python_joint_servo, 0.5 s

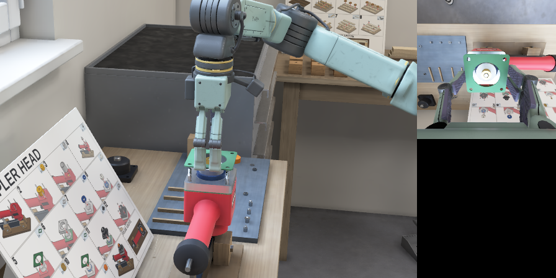R joints 30 109 -79 88 -71 101 -104, 733 152 208, 0 0 -100, 26 97 0, 83. Torso joints 601. Base. Camera 869 1217 628, -11 -93 -34, -99 11 3
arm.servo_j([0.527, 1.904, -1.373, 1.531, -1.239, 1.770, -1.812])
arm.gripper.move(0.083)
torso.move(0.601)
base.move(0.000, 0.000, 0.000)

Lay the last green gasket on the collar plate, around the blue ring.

arm.servo_j([0.530, 1.896, -1.378, 1.540, -1.246, 1.762, -1.818])
arm.gripper.move(0.075)
